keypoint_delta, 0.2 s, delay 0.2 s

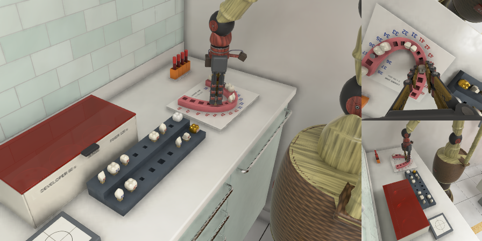R 132 639 1053, 0 100 0, -4 0 -100, 21. Camera 710, 0 58 82, 100 0 0

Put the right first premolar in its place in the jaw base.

R500512500499500479500500520
